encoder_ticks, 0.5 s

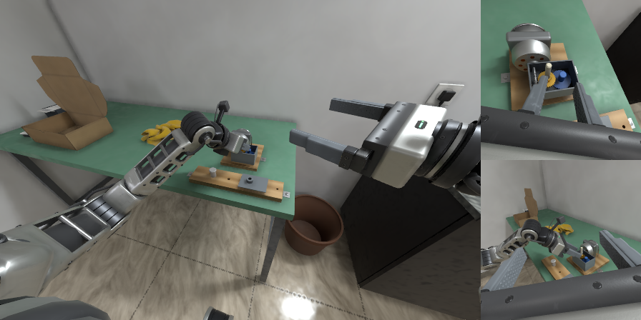R joints 36 25 -17 141 -121 65 1, 387 -24 301, 51 86 -7, 85 -50 15, 110. L joints 38 33 -29 113 -146 76 22, 559 161 108, 73 -26 -63, -33 -94 0, 39. Torso joints 305. Camera 122 26 410, 75 23 -62, 30 -95 0
2458,2330,1858,3650,674,2789,2057,110,2480,2426,1714,3329,389,2915,2297,39,305

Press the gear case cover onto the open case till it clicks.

2458,2330,1857,3650,674,2789,2057,110,2330,2488,1721,3554,388,2911,2325,39,306
